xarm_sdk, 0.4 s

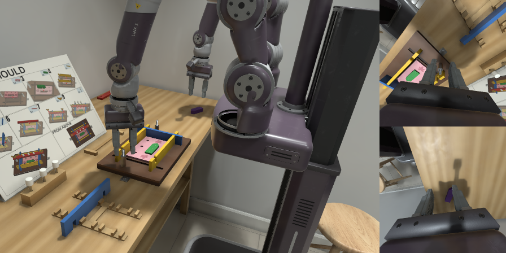R 301 -274 117, 0 0 -100, 100 1 0, 46. L 350 231 98, 1 -1 -100, 80 61 0, 32. Base. Camera 5 811 494, 25 -87 -43, -94 -32 9
right.set_servo_cartesian([300.7, -273.6, 117.4, -179.8, -0.2, 90.6])
right.set_gripper_position(413)
left.set_servo_cartesian([349.6, 230.8, 97.5, -179.9, 0.6, 127.3])
left.set_gripper_position(287)
base.move(0.0, 0.0, 0.0)

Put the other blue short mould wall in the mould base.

right.set_servo_cartesian([300.8, -273.4, 117.5, -179.8, -0.2, 90.6])
left.set_servo_cartesian([353.0, 332.6, 97.3, -180.1, -0.1, 103.6])
